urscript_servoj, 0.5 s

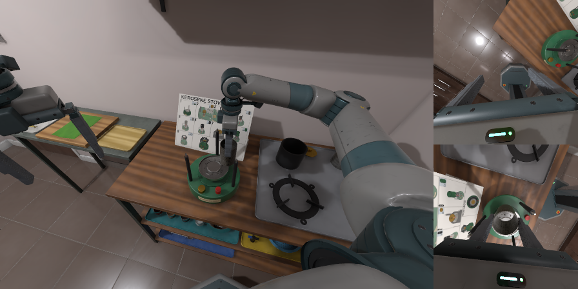R joints 79 48 -72 117 -92 102 7, 537 -246 232, -1 0 -100, -87 49 1, 66. L joints 107 45 -81 120 -69 101 -91, 483 205 396, 0 0 -100, 20 -98 0, 128. Torso joints 780. Base. Camera 132 -31 689, 66 -27 -70, -37 -93 0
servoj([1.3755, 0.8388, -1.2576, 2.0353, -1.6111, 1.7782, 0.1137]) # right
rq_move(124) # right
servoj([1.8734, 0.7863, -1.4198, 2.0905, -1.1981, 1.7707, -1.5861]) # left
rq_move(0) # left
set_torso([0.780])
set_base([0.000, 0.000, 0.0000])

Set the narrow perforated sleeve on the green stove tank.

servoj([1.3580, 0.6982, -1.3039, 1.9725, -1.6756, 1.7451, -0.0030]) # right
rq_move(144) # right
servoj([1.8742, 0.7867, -1.4188, 2.0921, -1.1966, 1.7700, -1.5845]) # left
set_base([0.000, 0.000, 0.0005])
